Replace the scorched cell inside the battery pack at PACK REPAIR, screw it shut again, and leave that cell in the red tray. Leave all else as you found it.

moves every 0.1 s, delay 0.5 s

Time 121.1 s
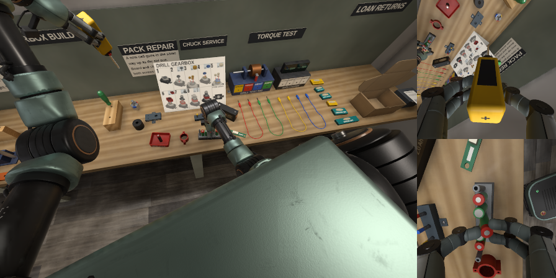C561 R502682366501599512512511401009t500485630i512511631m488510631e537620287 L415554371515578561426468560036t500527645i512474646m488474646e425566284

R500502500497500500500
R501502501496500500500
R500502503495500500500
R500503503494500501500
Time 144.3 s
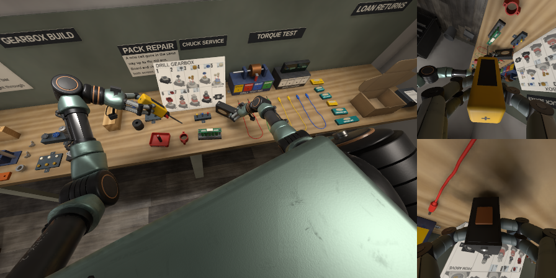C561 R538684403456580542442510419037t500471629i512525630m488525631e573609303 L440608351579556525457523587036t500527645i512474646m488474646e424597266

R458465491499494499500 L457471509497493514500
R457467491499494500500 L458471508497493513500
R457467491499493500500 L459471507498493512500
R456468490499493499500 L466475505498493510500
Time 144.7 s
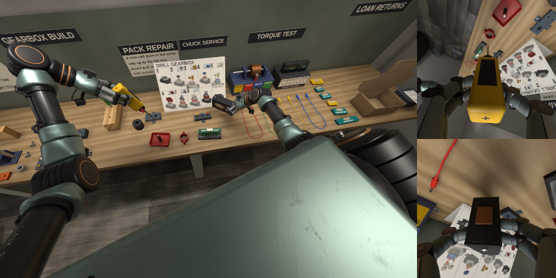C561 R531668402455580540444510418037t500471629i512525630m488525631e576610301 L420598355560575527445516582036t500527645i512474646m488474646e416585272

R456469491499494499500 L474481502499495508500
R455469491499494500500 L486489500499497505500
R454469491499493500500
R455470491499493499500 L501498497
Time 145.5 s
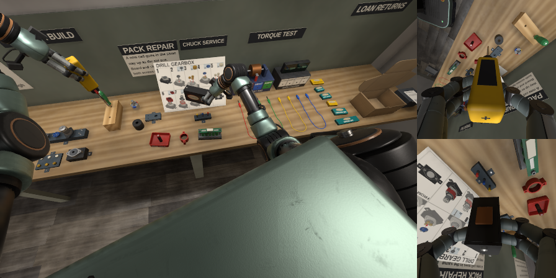C561 R494641395451582529460508409037t500471629i512525630m488525631e554611306 L390580362529592528429501570036t500527645i512474646m488474646e407555279

R455472491499493500500
R455472491499493500500
R455472491499494499500
R455473491499494499500
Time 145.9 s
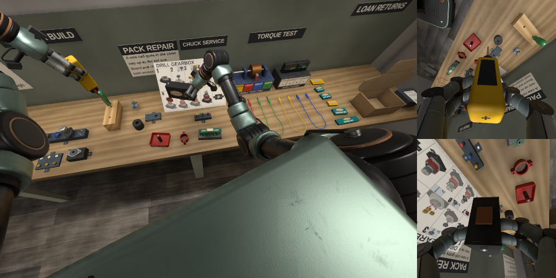C561 R477630392450583523468507406037t500471629i512525630m488525631e536607310 L390580362528592528429501570036t500527645i512474646m488474646e407556279

R456473490499494500500
R464478491499495500500
R472482493500496500500
R487490496500498500500
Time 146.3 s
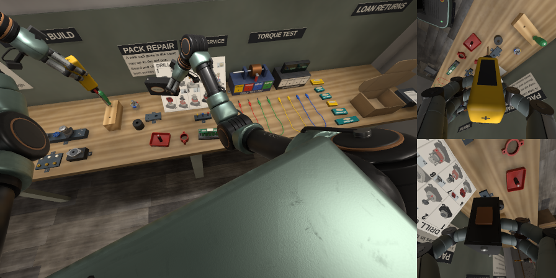C561 R455617388449585516478505403037t500471629i512525630m488525631e520598313 L390580362529592528429501570036t500527645i512474646m488474646e408556279

R497495498
hold
hold
hold
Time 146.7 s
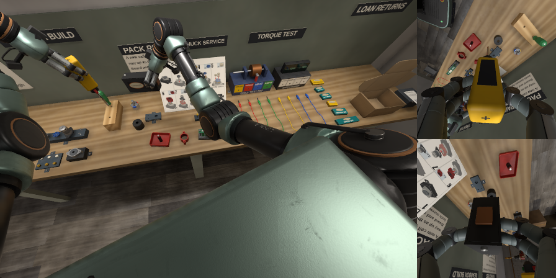C561 R437607385449586510487503401037t500471629i512525630m488525631e508585316 L390580362529592528429501570036t500527645i512474646m488474646e408556279

hold
R502499498
R503499498
hold
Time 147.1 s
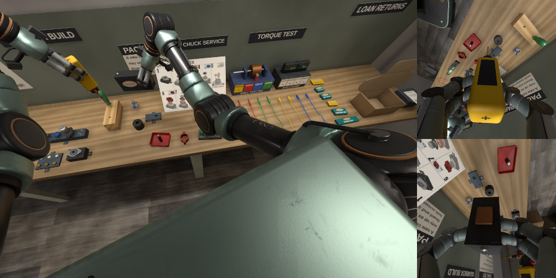C561 R433605384449586509488503401037t500471629i512525630m488525631e505582316 L390580362529592528429501570036t500527645i512474646m488474646e408556279

hold
hold
L502498497 B498498498
B492491492
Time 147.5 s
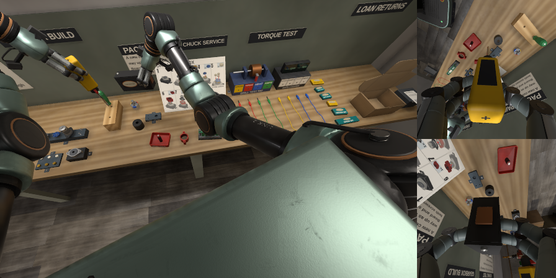C561 R433605384449586509488503401037t500471629i512525630m488525631e505582316 L390580362529592528429501570036t500527645i512474646m488474646e408556279

R503498498 B483480484
R507497498 B474470475
B466462468
B461456462
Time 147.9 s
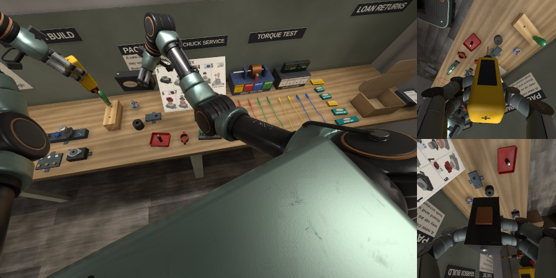C561 R433605384449586509488503401037t500471629i512525630m488525631e505582316 L390580362529592528429501570036t500527645i512474646m488474646e408556279

L508495496 B459453460
B458453460
B461458463
B468465468
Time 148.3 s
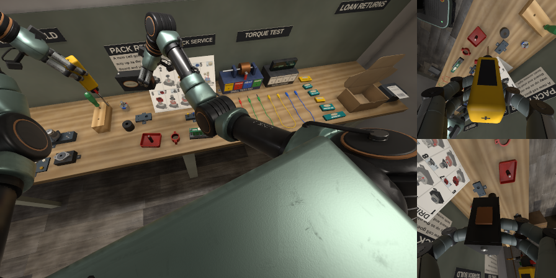C561 R435606384450586509488503401037t500471629i512525630m488525631e506583316 L391581361529591528429502570036t500527645i512474646m488474646e409557278

B475472475
B483481483
B492491492
hold
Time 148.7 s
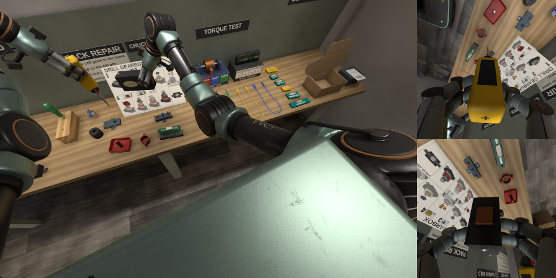C561 R433605384449585509488503401037t500471629i512525630m488525631e499583316 L390579361528592528429501570036t500527645i512474646m488474646e402557278

hold
hold
hold
hold
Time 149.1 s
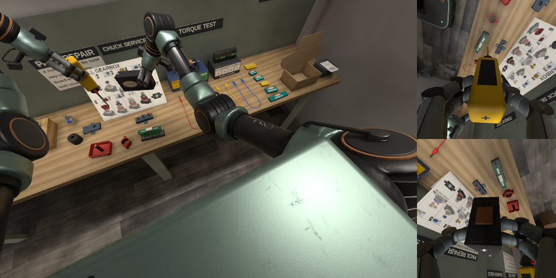C561 R432605385449585509488503401037t500471629i512525630m488525631e502582317 L389579362528592528429501570036t500527645i512474646m488474646e405556279

hold
hold
hold
hold
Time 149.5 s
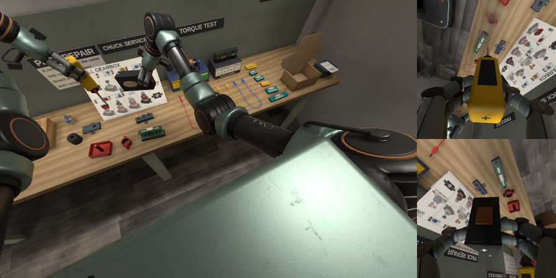C561 R434606384450586509488503401037t500471629i512525630m488525631e507582316 L390580362529592528429501570036t500527645i512474646m488474646e409556279

hold
R501499498 L501499497
R503503497e500502502 L503502497e500501501
R503509497e500508502 L504508497e500506501
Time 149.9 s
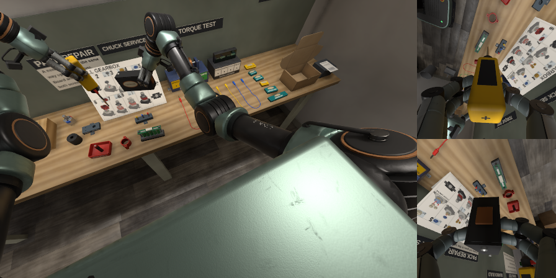C561 R433605384449586509488503401037t500471629i512525630m488525631e505582316 L390579362528592528429501570036t500527645i512474646m488474646e407557279

R502516498e500514503 L503515497e500512501
R501521499e500517503 L501520498e500516501
R501524499e501519502 L500524498e500519500
R501522499e501518502 L501522498e500518500
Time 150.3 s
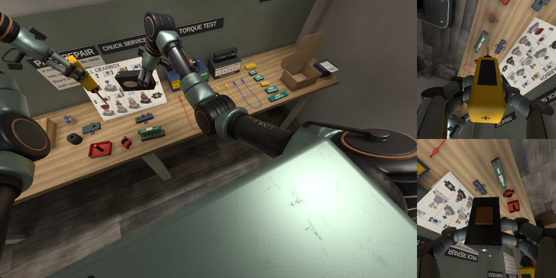C561 R434606384449586509488503401037t500471629i512525630m488525631e506582316 L390580362529592528429501570036t500527645i512474646m488474646e408556279

R502519498e500518502 L502519497e500516501
R502518498e500517502 L503517497e500515501
R502517498e500516503 L502516497e500514501
R502518498e500516503 L502517498e500514501
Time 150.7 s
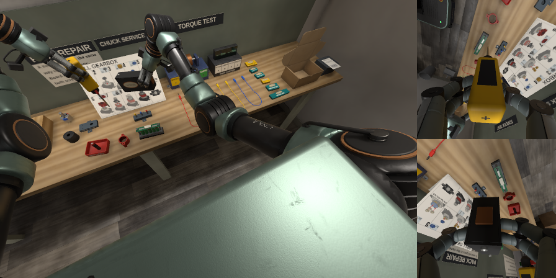C561 R433606384449586509488503401037t500471629i512525630m488525631e505583316 L390580362529592528429501570036t500527645i512474646m488474646e408557279

R501517499e500516503 L501516498e500513501
R501518499e500517503 L501518498e500515501
R501519499e500518503 L502518497e500516501
R502520498e500518502 L502519497e500517501
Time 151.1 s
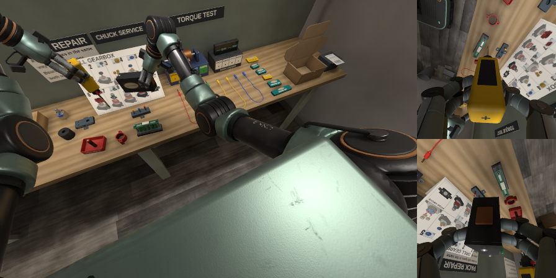C561 R434608384449586509488503401037t500471629i512525630m488525631e506582316 L390582362529592528429501570036t500527645i512474646m488474646e408557279

R502517498e500517502 L502517498e500514501
R502519498e500518502 L502519498e500515501
R501517499e500516503 L502517498e500515501
R501520498e500518502 L502519497e500516501
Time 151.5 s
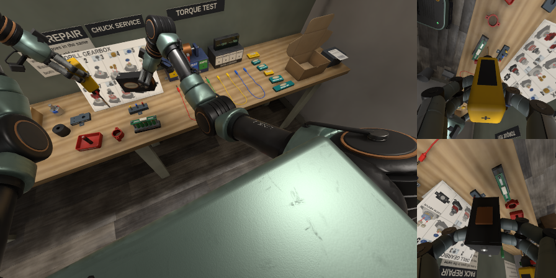C561 R433607384449586509488503401037t500471629i512525630m488525631e506582316 L390582362529592528429501570036t500527645i512474646m488474646e408556279

R501517499e500517503 L501516498e499514501
R501512498e499515503 L501511498e499511501
R502505498e499508503 L501505497
R502500498 L502500497
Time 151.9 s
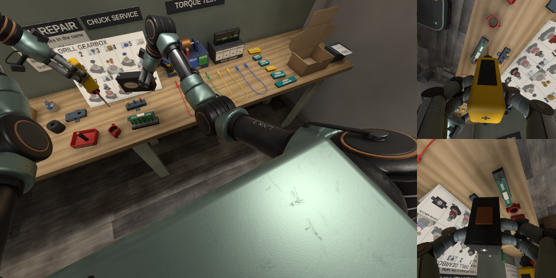C561 R433607384449586509488503401037t500471629i512525630m488525631e506582316 L390582362529592528429501570036t500527645i512474646m488474646e408556279

hold
hold
hold
hold
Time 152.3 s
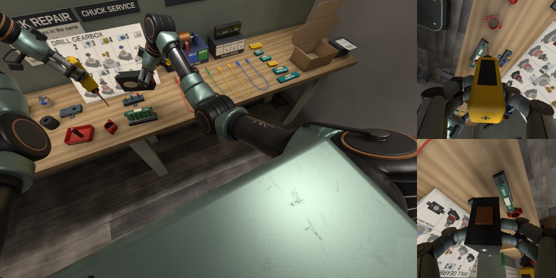C561 R433606384449586509488503401037t500471629i512525630m488525631e506581316 L390580362529592528429501570036t500527645i512474646m488474646e408556279

R497514489501489503500
R493529479503478506500
R487533474503476507500
R483529475503479507500
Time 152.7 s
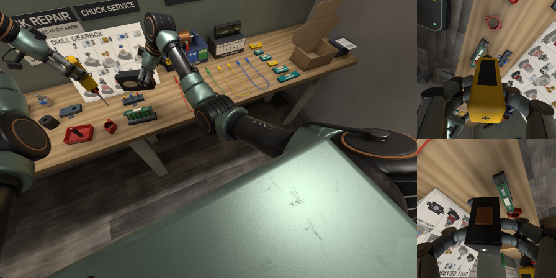C561 R433605384449586509488503401037t500471629i512525630m488525631e505582316 L390580362529592528429501570036t500527645i512474646m488474646e408556279

R488530482502487506500
R497530492500495505500
R501533497
R502532499 L504498499
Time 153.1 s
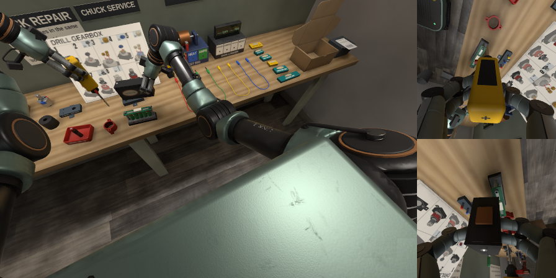C561 R431614379444583500508506400037t500471629i512525630m488525631e507586315 L390580362529592528429501570036t500527645i512474646m488474646e408556279

R503531499500500501500 L514497502
R502525499 L524496505
R502515498 L528495506
L525495505
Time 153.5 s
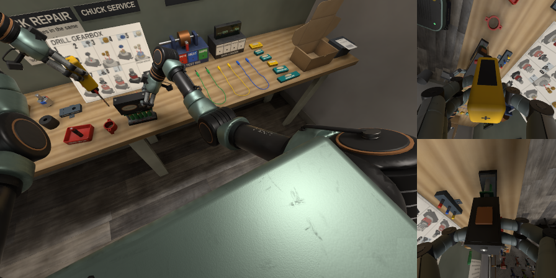C561 R426627373439578492524508403037t500471629i512525630m488525631e508590312 L390580362529592528429501570036t500527645i512474646m488474646e408556279

L515497501
hold
hold
R501498499
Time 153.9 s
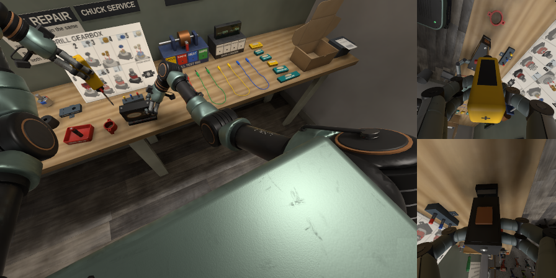C561 R426640373438578491524508403037t500471629i512525630m488525631e509591312 L396580364529592528429501570036t500527645i512474646m488474646e411558280

hold
hold
hold
hold
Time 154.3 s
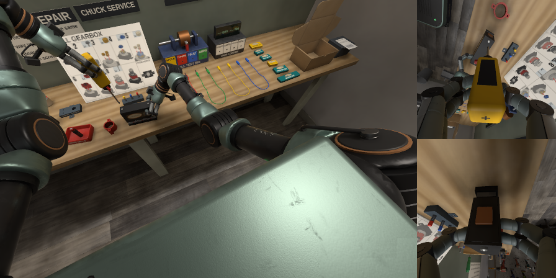C561 R426640373438578492524509403037t500471629i512525630m488525631e509591312 L401579365528592528429501570036t500527645i512474646m488474646e414559282

R501499497
R502501497500499500500
R503501498
hold
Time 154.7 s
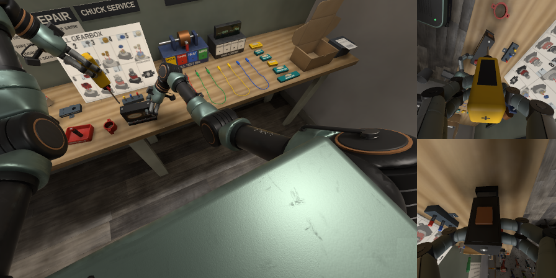C561 R426640373438578492524509403037t500471629i512525630m488525631e509591312 L401579365529592528429501570036t500527645i512474646m488474646e414559282

R502499500t500514494i500489496m500488494
R501499500
R500498499
R500498497
R500498496
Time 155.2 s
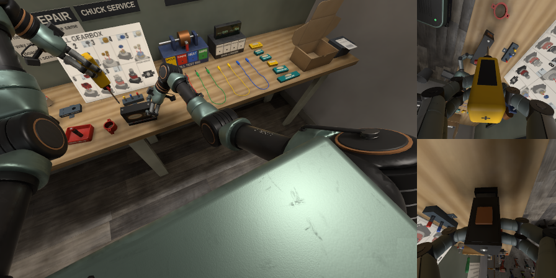C561 R427641373438578491524508403037t500471629i512525630m488525631e509591312 L401579365529592528429501570036t500527645i512474646m488474646e414559282

R501499495
R503498496
R504498498
R504498500
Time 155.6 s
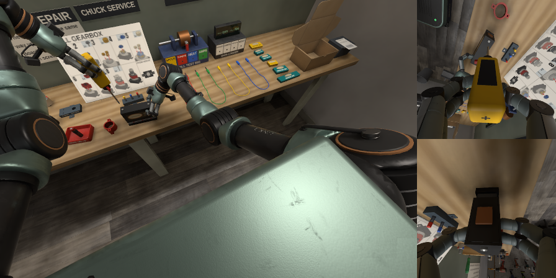C561 R426641373438578491524508403037t500471629i512525630m488525630e509590313 L401579365529592528429501570036t500527645i512474646m488474646e414559282

R503499501
R502499501
R500498501
R500498499
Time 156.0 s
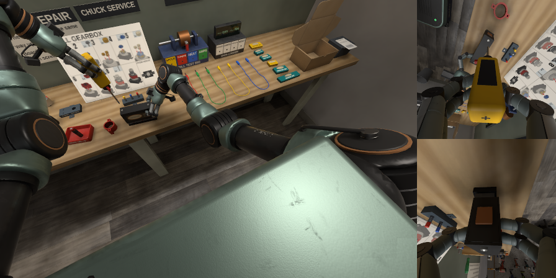C561 R427641372438578491524508403037t500471629i512525630m488525630e509592312 L401579365529592528429501570036t500527645i512474646m488474646e414559282

R499498497
R500499495
R501498495
R503498496
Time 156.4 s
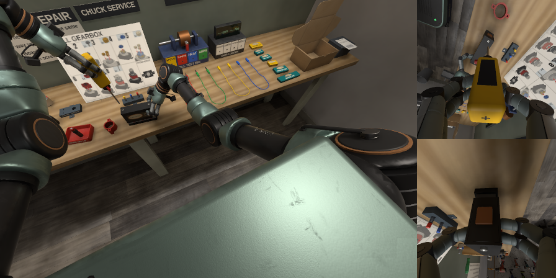C561 R427641373438578491524508403037t500471629i512525631m488525630e509591312 L401579365529592528429501570036t500527645i512474646m488474646e414559282

R504498498
R504499500
R503498501
R501498501
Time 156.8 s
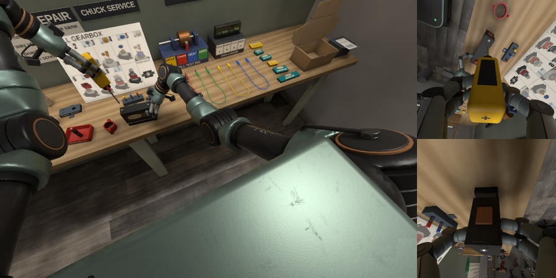C561 R426641373438578491524508403037t500471629i512525631m488525630e509591312 L401579365529592528429501570036t500527645i512474646m488474646e414559282

R500498501
R499498499
hold
R501499496
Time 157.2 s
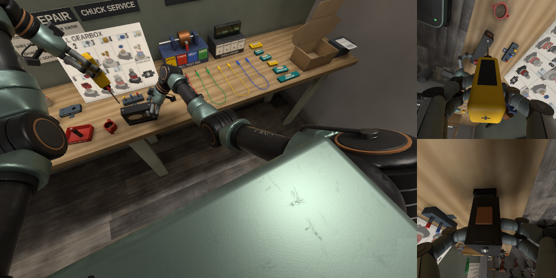C561 R427641372438578491524508403037t500471629i512525631m488525630e509592312 L401579365529592528429501570036t500527645i512474646m488474646e414559282

hold
R502500497
R502500498
R502500498
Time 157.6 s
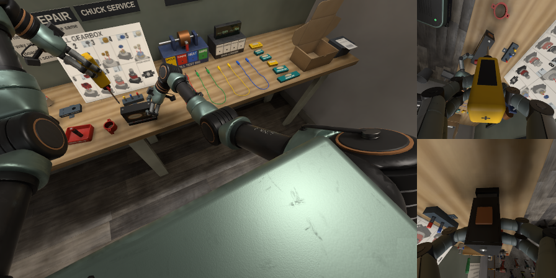C561 R426641373438578491524508403037t500471629i512525631m488525630e509590313 L401579365529592528429501570036t500527645i512474646m488474646e414559282

hold
hold
R502500498 L501508498
R502502498 L501516498
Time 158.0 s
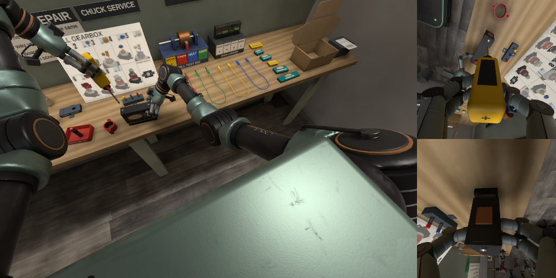C561 R426642373438578491524508403037t500471629i512525631m488525630e509591312 L401579365529592528429501570036t500527645i512474646m488474646e414559282

R501503498 L501514498
R501502498
R501501498
R502501498
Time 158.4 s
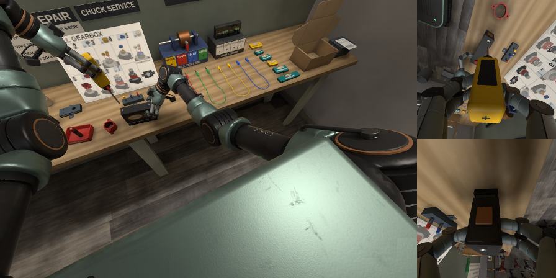C561 R426642373438578491524509403037t500471629i512525631m488525630e509591312 L401579365529592528429501570036t500527645i512474646m488474646e414559282

hold
hold
hold
hold
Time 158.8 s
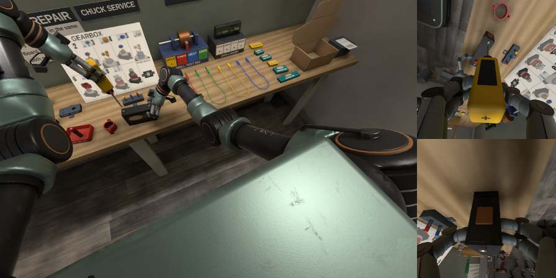C561 R427644373438578491524508403037t500471629i512525631m488525630e509591312 L401585365529592528429501570036t500527645i512474646m488474646e414562281

hold
L502497499
hold
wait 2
L501502498499500501500
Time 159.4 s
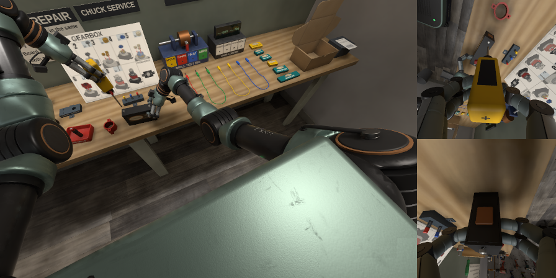C561 R426644373438578491524508403037t500471629i512525631m488525630e509591313 L401584365529592528429501570036t500527645i512474646m488474646e414562281

L500508497499500502500
L501511497499500502500
L501512497
L501508498
L500507498
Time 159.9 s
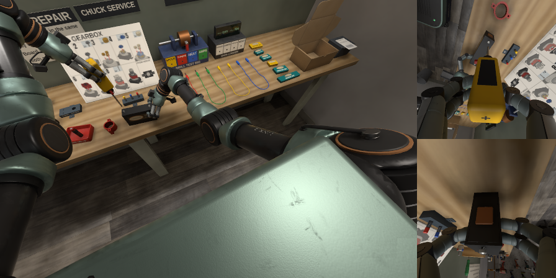C561 R426644373438578491524508403037t500471629i512525631m488525630e509591313 L401584365529592528429501570036t500527645i512474646m488474646e414562281

L500504498
L501505498
L501506498
L501506498
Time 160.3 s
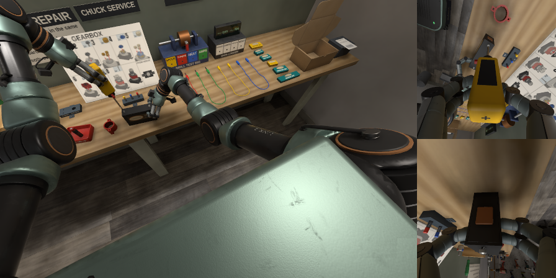C561 R426644373438578491524508403037t500471629i512525631m488525630e509591313 L401589365527593526429500570036t500527645i512474646m488474646e415564281

hold
hold
L501507498
hold
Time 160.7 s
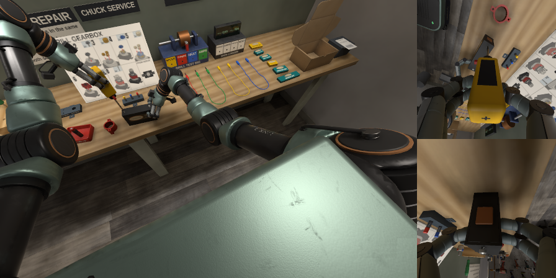C561 R426644373438578491524508403037t500471629i512525631m488525630e509591313 L400591365526593527429500570036t500527645i512474646m488474646e415566281

L501506498
hold
hold
hold
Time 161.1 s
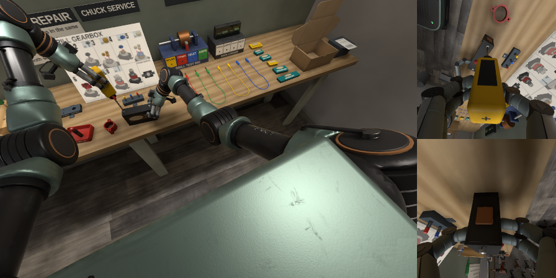C561 R426644373438578491524508403037t500471629i512525631m488525630e509590313 L400591365526592527429500570036t500527645i512474646m488475646e415566281

L501506498
hold
hold
L501506498
